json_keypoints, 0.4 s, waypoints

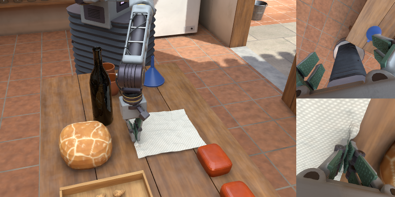R 547 -662 18, 2 1 -100, -71 -70 -2, 3. L 500 -89 379, 0 0 -100, 0 -100 0, 112. Camera 963 -1333 703, -39 73 -56, 88 48 1
{"right": {"points": [544.4, -663.9, 137.8, 555.3, -654.2, 18.1, 538.7, -670.6, 17.6]}, "left": {"points": [500.1, -89.1, 498.7, 499.9, -154.9, 378.5, 499.9, -22.9, 378.8]}}

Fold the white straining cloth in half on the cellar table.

{"right": {"points": [548.4, -660.0, 134.6, 557.9, -651.4, 14.8, 543.7, -665.5, 14.4]}, "left": {"points": [500.5, -89.1, 498.3, 500.4, -155.0, 378.3, 500.4, -23.0, 378.4]}}
